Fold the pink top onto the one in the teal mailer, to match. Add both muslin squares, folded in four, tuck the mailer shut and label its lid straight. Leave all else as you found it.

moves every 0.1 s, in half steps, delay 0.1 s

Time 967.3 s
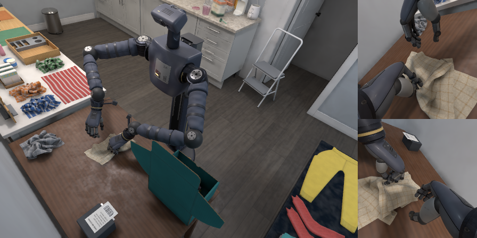C545 R409744456506600497485498401042t515518624i521575625m504575625r487576622l472577609e379677554 L435757440497599512596499529000t506450619i521456624m504436623r487449622l472447610e535694415

R566514529487476500500e501524524
R565514530485476501500
R565512532485478501500
R565512532485478501500
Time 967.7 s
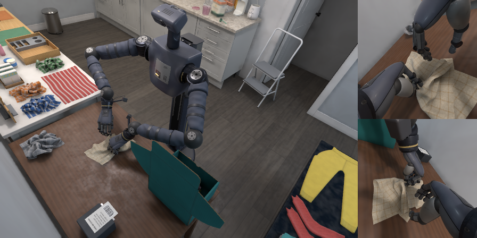C545 R424747462506599488502487401042t515518624i521575625m504575625r487576622l472577609e379682560 L435757440497599512596499529000t506450619i521456624m504436623r487449622l472447610e535694415

R562514529486478503500
R543522519491486500500
R521530507496492500500
R513534503497494499500
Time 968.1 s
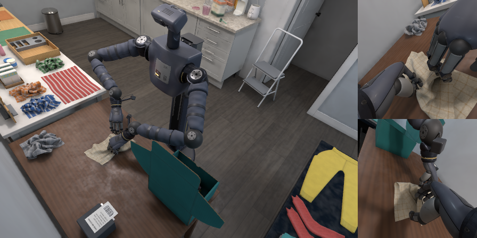C545 R436751468507597479517478404042t515518624i521575625m504575625r487576622l472577609e382691564 L435757440497599512596499529000t506450619i521456624m504436623r487449622l472447610e535694415

R510534502
R512532501500496500500
R513530503500496500500
R508518503
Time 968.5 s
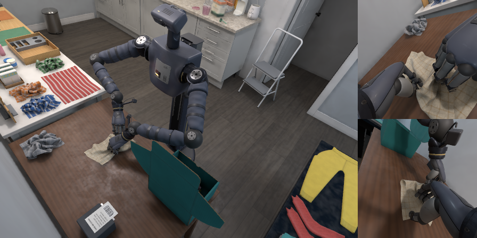C545 R439758468508597478520477405042t515518624i521575625m504575625r487576622l472577609e384696564 L435757440497599512596499529000t506450619i521456623m504436623r487449622l472447610e535694415

R503506501
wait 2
Rt501499501
R498504501
Rt501498501
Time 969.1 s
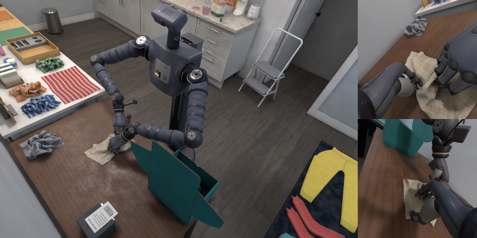C545 R440759468508597478521477405041t514520624i521575625m504575625r487576622l472577609e384696564 L435757440497599512596499529000t506450619i521456623m504436623r487449622l472447610e535694415

hold
R500502500t501497501
Li497519489
Rt502497500
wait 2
R498504505t501497500
R497504513
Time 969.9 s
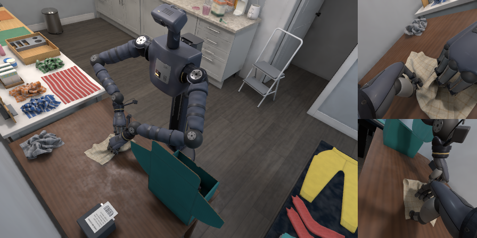C545 R440759468508597478521477405041t515519624i521575625m504575625r487576622l472577609e384696564 L435757440497599512596499529000t506450619i521456623m504435623r487449622l472447610e535694415

R496504520
R496504520t501495501
R495506521t500495501
R495506521
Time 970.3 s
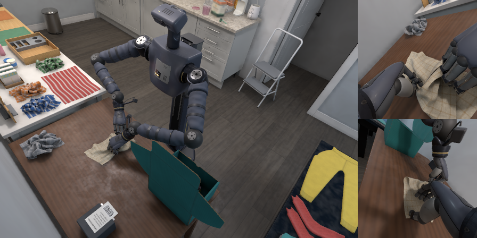C545 R439759472508597478521477405040t516521624i521575625m504575625r487576622l472577609e383696568 L435757440497599512596499529000t506449619i521456623m504435623r487449622l472447610e535694415

R496508522500500500500t499494501
R496508522t499493501
R496508522500500500500
R494508523t499491501
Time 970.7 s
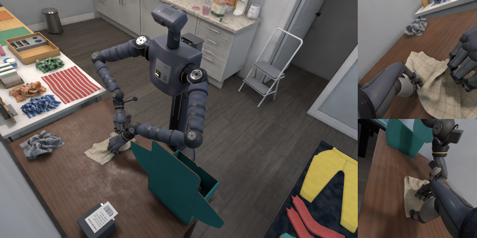C545 R438759476508597477521476405038t516522624i521575625m504575625r487576622l472577609e383695573 L435757440497599512596499529000t506449619i521456623m504435623r487449622l472447610e535694415

R494508523t499490501
R495510521
R496510518t499489500
Rt499488500
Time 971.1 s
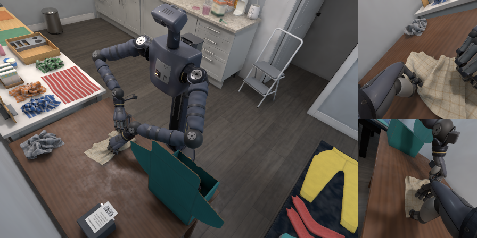C545 R438759480508597477521476405039t515522624i521575625m504575625r487576622l472577609e383694577 L435757440497599512596499529000t506449619i521456623m504435623r487449622l472447610e535694415

Rt499488500
Rt499488501
hold
Rt499488501
R498498501500500500500
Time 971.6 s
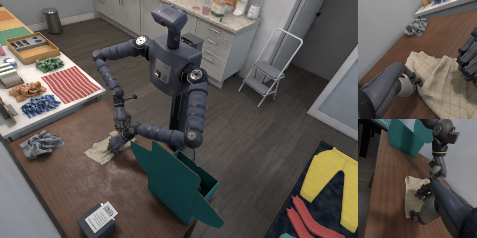C545 R438759480509597478521476405041t515519624i521575625m504575625r487576622l472577609e383694577 L435757440497599512596499529000t506449619i521456623m504435623r487449622l472447610e535694415

R496490500
R493484499
R495474498t500502500
R488472495t501508500
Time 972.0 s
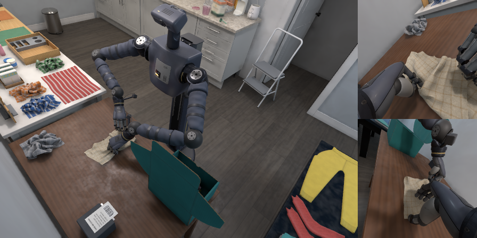C545 R437756480509597478521476405052t514509625i521575625m504575625r487576622l472577609e382692577 L435757440497599512596499529000t506449619i521456623m504435623r487449622l472447610e535694415

R472480485497500499500t501509500
R457490477
R452492475497500499500
R451492473497500499500
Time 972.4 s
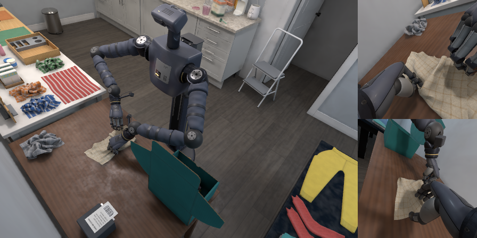C545 R430752477509597476521475406043t515517625i521575625m504575625r487576622l472577609e380687576 L435757440497599512596499529000t506449619i521456623m504435623r487449622l472447610e535694415

R451492473497500499500t500501500
R460492478497500499500
R478496488
hold
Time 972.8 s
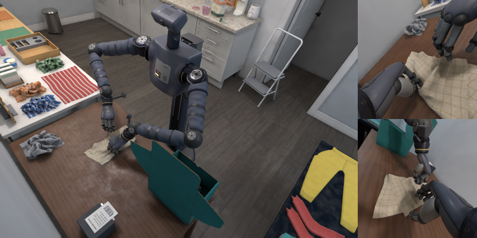C545 R422751472510596474521473406042t515518625i521575625m504575625r487576622l472577609e379682574 L435757440497599512596499529000t506449619i521456623m504435623r487449622l472447610e535694415

hold
R504508498498500501500
R505516493497500499500
R506522490497500499500
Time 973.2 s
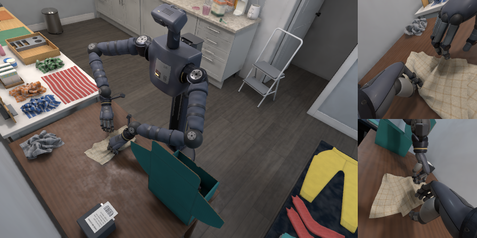C545 R421751472510596474521472406042t515518625i521575625m504575625r487576622l472577609e379682574 L435757440497599512596499529000t506449619i521456623m504435623r487449622l472447610e535694415

R506522490496500500500
R506520490
R505518493497500499500
R504512494497500499500
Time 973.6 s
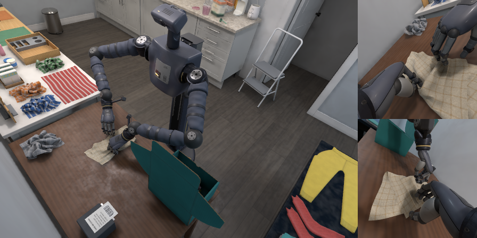C545 R422756469510595472521470407042t515518625i521575625m504575625r487576622l472577609e381688573 L435757440497599512596499529000t506449619i521456623m504435623r487449622l472447610e535694415

hold
hold
hold
hold
hold
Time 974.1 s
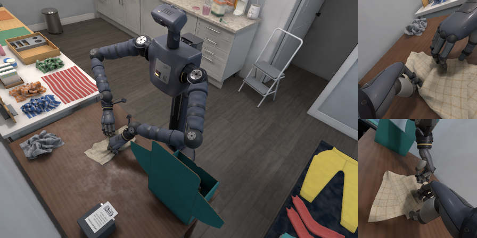C545 R423757468510595471521469407042t515518625i521575625m504575625r487576622l472577609e381690573 L435757440497599512596499529000t506449619i521456623m504435623r487449622l472447610e535694415

hold
R500502500
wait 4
R500502500
hold
Rt499500499
hold
hold
hold
R501500502
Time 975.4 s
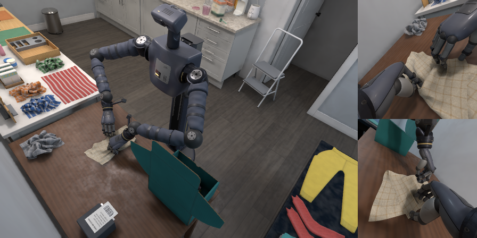C545 R423758468510595471521469407042t515519624i521575625m504575625r487576622l472577609e381690572 L435757440497599512596499529000t506449619i521456623m504435623r487449622l472447610e535694415

R504502507t500500501
R505502515
R508502521
R511504521
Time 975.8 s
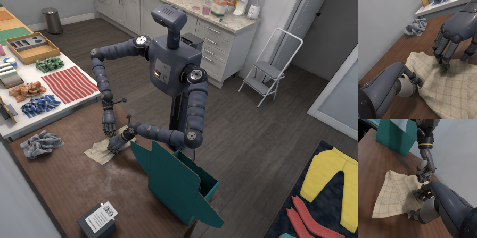C545 R424758471510595471521469407039t514521624i521575625m504575625r487576622l472577609e382691574 L435757440497599512596499529000t506449619i521456623m504435623r487449622l472447610e535694415

R513506522t500497500
R515506521t501496500
R518506522t501494501
R518506522t501493501
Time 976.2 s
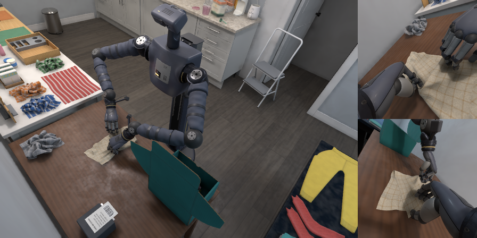C545 R427758475510595470521469407038t514522624i521575625m504575625r487576622l472577609e383693579 L435757440497599512596499529000t506449619i521457623m504435623r487449622l472447610e535694415

R520506521t501492501
R520506521t502491501
R520508521t502491501
R522508520t502491501
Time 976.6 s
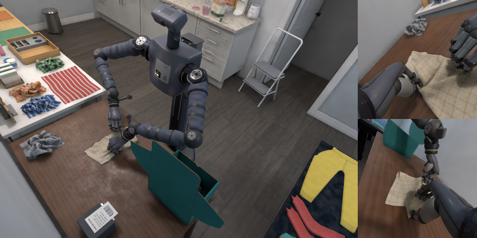C545 R431758480510595470521469407038t514522624i521575625m504575625r487576622l472577609e384695583 L435757440497599512596499529000t506449619i521457623m504435623r487449622l472447610e535694415

R521506519t503490501
R520506517t503489501
R512508510
R504508504t503490501
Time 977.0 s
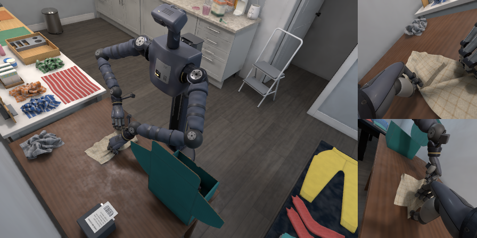C545 R435758483510595470521469407040t514520624i521575625m504575625r487576622l472577609e385697585 L435757440497599512596499529000t506449619i521457623m504435623r487449622l472447610e535694415

Rt503490501
Rt503489501
hold
Rt503489501
R502508504
R509506504t503489501
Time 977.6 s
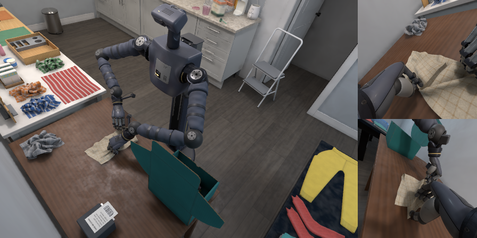C545 R435758483510595470522469407041t515519624i521575625m504575625r487576622l472577609e386697586 L435757440497599512596499529000t506449619i521457623m504435623r487449622l472447610e535694415

R518506504t503489501
R522506504
R525504505
R524504503
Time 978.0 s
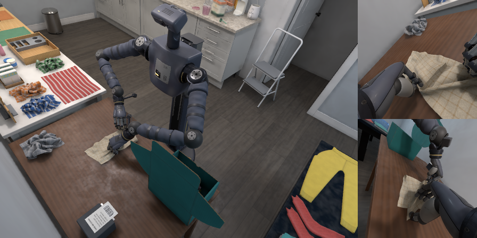C545 R438758483510595471521469407044t515516625i521575625m504575625r487576622l472577609e387699586 L435757440497599512596499529000t506449619i521457623m504435623r487449622l472447610e535694415

R523504502t503493500
R520504504t503495500
R517504503t503496500
Rt502498500
